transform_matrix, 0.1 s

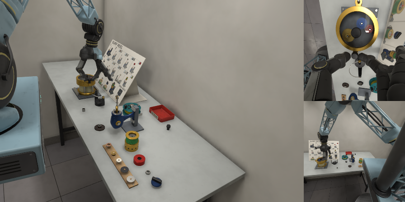R 411 638 125, -10 -2 -100, 99 12 -10, 19, tips 0 -22 175, 30 111 168, 0 20 177, -30 111 168. Camera 199 -487 603, 43 77 -47, 90 -43 11
matrix: -0.126 0.987 -0.096 0.411 0.992 0.124 -0.017 0.638 -0.005 -0.098 -0.995 0.125; gripper: 0.019; thumb: 0.000 -0.022 0.175; index: 0.030 0.111 0.168; middle: 0.000 0.020 0.177; ring: -0.030 0.111 0.168

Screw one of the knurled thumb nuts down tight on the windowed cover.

matrix: -0.114 0.989 -0.097 0.412 0.993 0.113 -0.016 0.638 -0.005 -0.098 -0.995 0.125; gripper: 0.021; thumb: 0.000 -0.022 0.176; index: 0.030 0.125 0.157; middle: 0.000 0.022 0.178; ring: -0.030 0.125 0.157
